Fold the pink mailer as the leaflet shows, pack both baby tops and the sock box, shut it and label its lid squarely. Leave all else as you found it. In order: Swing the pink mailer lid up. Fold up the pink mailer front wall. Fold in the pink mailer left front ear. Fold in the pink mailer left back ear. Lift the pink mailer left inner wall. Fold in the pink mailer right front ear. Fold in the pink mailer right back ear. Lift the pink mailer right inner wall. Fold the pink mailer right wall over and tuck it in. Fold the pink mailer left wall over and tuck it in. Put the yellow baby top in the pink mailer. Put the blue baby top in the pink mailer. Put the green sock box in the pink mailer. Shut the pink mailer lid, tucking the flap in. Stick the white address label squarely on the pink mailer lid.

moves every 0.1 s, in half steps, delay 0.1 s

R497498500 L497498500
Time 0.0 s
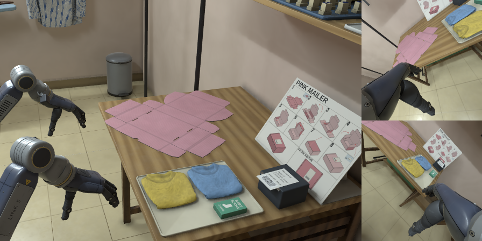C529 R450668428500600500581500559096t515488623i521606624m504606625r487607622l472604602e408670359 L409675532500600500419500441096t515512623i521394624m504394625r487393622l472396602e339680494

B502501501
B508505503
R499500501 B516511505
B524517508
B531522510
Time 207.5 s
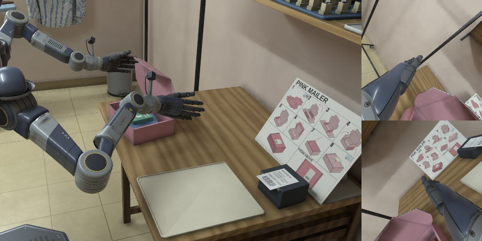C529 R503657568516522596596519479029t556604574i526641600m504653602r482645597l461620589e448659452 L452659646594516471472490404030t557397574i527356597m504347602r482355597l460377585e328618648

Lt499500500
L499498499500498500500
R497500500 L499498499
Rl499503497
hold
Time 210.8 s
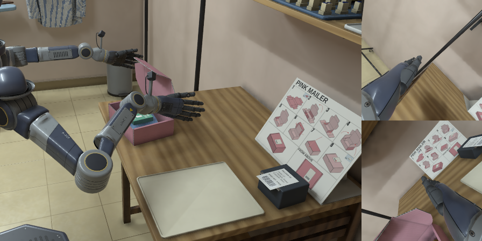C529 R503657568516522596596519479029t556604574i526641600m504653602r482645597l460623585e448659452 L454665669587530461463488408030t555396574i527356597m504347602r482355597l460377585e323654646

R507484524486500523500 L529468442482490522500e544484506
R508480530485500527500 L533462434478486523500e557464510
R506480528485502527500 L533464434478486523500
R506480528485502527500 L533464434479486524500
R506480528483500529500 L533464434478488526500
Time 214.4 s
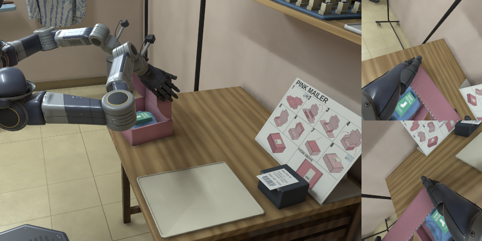C529 R482650594501548588580552471029t557604574i527643598m504653602r482645597l461622587e461628482 L471650613579547462491448415030t556396574i527356597m504347602r483356598l460376584e360631643

R456520485i499502496l499501499 L468520469t497499500e486510506
R459522488500500503500i499502495l499501499 L470522471497500500500t496499500i499502501e487508504
R462524488t496501500i499503494e500508492 L470524471t495498501i500499498l500502502e492512503
R462526488t496501501i499503493l500499501e500510489 L471528472i500497496r500501501l500501502e493514502
R462530488t494502501i499503493l500499501e500510492 L471530472t489496502i500498498l500501502e493514502
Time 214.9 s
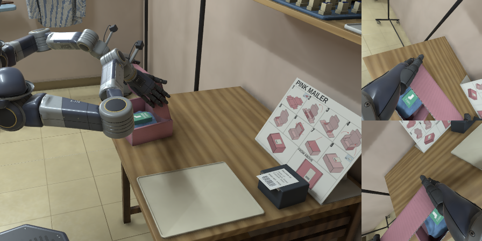C529 R473654589501546589581552472032t560602573i528645596m504653602r482645597l460624584e461631477 L461654607580546462490448415031t563399573i526359599m504347602r482355597l460376583e355634645

R463532486t492502502i500501496r500499501 L471532472497502503500e493516502
R464532488t489503502i500499502 L474534472t485495503e493516502
R469536489t490502502i500496507r500499502 L477538475t483495503
R469536489t492502502r500500501e497548494 L478538476t483495502
R469536489501496504500t493502502r500501500e496566496 L477538478t484495502e493546496
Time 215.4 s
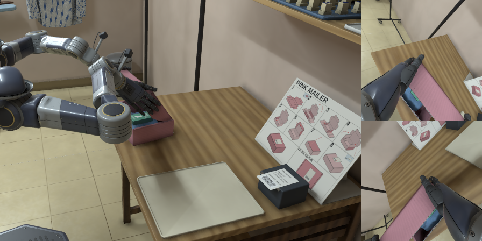C529 R464660583501546589581552472032t559603574i527646593m504653602r483644598l460623585e460634473 L452660601580546462489449415032t562399574i526357597m504347602r482355598l460377585e351637646

R467530488e490564493 L474534478494504500500t488497501e489566495
R473526488501496504500t493502501e486564492 L476534482493506499500t490497501e482572493
R479520490503496503500e484556490 L481530488t491497501e483562492
R487512496501496501500t495502500r500497503e491532494 L491518492496502501500
Rt498501499r500499500 L497508494
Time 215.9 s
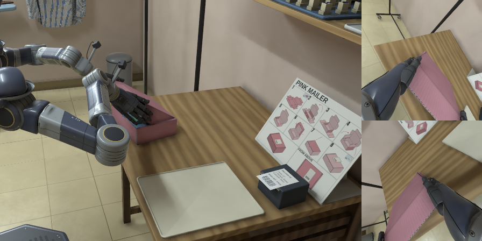C529 R457668579497544590580554475029t552605576i527643597m504653602r483645597l460623585e458651469 L446668598579545459487447416029t553396575i526357597m504347602r482356598l460377585e347651645

Rt498501499r500498501 Lt493498500
R499500501t497501499r500501499 L500504497t494498500
R500496494t501500499i500500501r500500499 Lt495498500
R507484479r500500499 Lt494498500
R509476467497498497500t504499500r500501500
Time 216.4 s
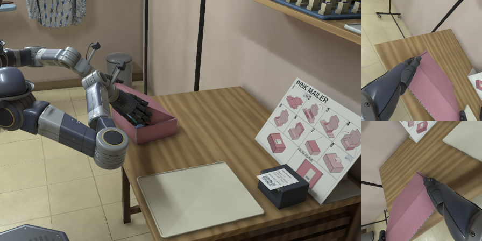C529 R457668579496544590580555476028t550606574i527644596m504653602r482645597l460623585e457652469 L446669597579545458487446417028t552395575i526357597m504347602r482356598l460377585e347652644

R505476474491494492500t504499500i500499500r500500501 Lt496499500
R500478486486488486500t503499500r500499501
R496480493483484483500i500500499e508454500
R493482496481482482500r500499500 Lt499500500i501500500
R493484496480482481500r500503496 Lt501500500
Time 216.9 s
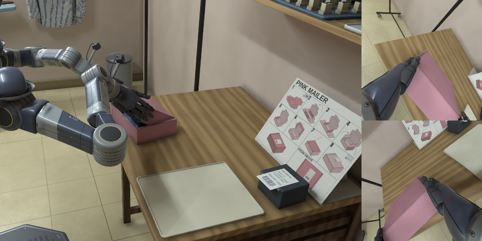C529 R458663573494553584587545478029t555604574i527643597m504653602r482642601l460623585e458644465 L446669597579545458487446417028t550394575i526357597m504347602r482356598l460377585e347652644

R494482497480482481500 Lt502501500
R494482497480482481500 Lt502501500
R493482496481482482500
R491482497481482482500e503458506 Lt502501500i499500500
R491482497480482481500 Lt502501500
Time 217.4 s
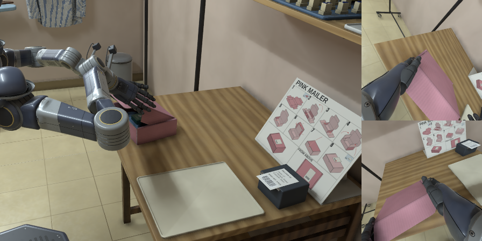C529 R457659572491569572596524488029t555604574i527643597m504653602r483642602l460623585e459633467 L446670597579545458487445417029t553395574i527356596m504347602r482356598l460377585e347652644

R493482496481482479500 Li499500501
R493486496486486483500 Lt501500500
R494492497491492492500
Li500502502
Li500503503
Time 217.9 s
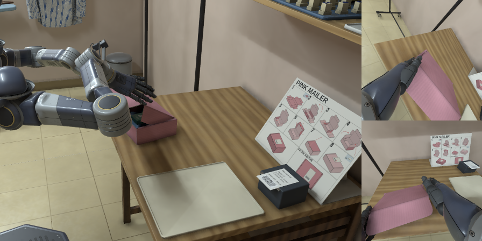C529 R455656571494580559600508499029t555604574i527643597m504653602r483642601l460623585e459624469 L446669597579545458487445417030t556396574i526356596m504347602r482356598l460377585e347652644

Li500502502
Rt502499501i500500501r500502498 Li501499499
Rt516485508i499493508m500496504 Li501499499
Rt523458526i497484515m500485513r501495504l501497503 Li501499498
Rt506430542i495470523m500469520r503480515l504494508 Li500501500
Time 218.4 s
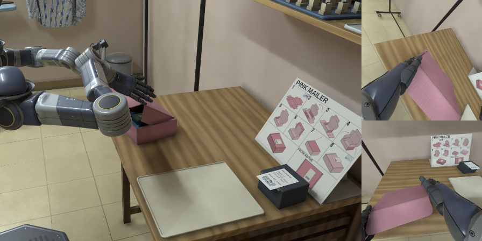C529 R455656571494580559600508499032t560600577i526642599m504652603r483643600l460623585e459624469 L446669597579545458487445417030t556396574i527356597m504347602r482356598l460377585e347652644

Rt465413542i496471519m500466517r504472518l508488513
Rt444424524m500470509r503474514l509487512
Rt455453506i499491504r502484507l507491508
Rt478478497r501492503l503496503
Rt493492498l502496503
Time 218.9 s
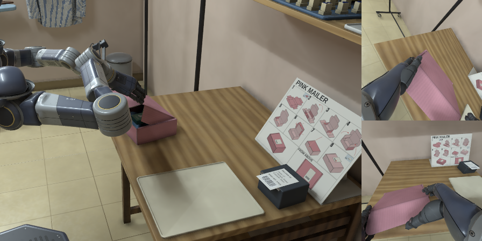C529 R455656571494580559600508499096t524492625i521607624m504607625r487609621l470608600e459625469 L446669597579545458487445417029t556396574i527357596m504347602r482356598l460377585e347652644

R496498504500496497500t493508500i500489501m500493500r500492500l502493505
R490498513494486489500t494516501i500488501m500487500r500487500l502489506
R485500521488476483500i500486500m500487500
R483500526488474480500t499511500i500487500m500487500r500489500l500493503e502480521 Li499501501
R483500526490474482500t500505500i500494501m500489501r500489500l500493503e500480520 Li499500500
